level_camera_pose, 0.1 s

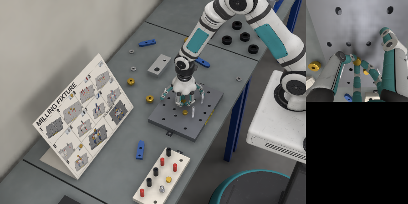R 98 1450 1246, 0 100 0, 10 0 -100, 17, tips 0 -15 145, 88 -28 145, 10 14 146, -10 14 146, -89 -29 145. Base. Camera 1497, -2 76 65, 100 2 0
R525863561500600500510500400017t500500500i500500500m500500500r500500500l500500500 B500500500

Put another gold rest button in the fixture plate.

R524864562500600500510500400001t500515491m490490493r510487491l501500500
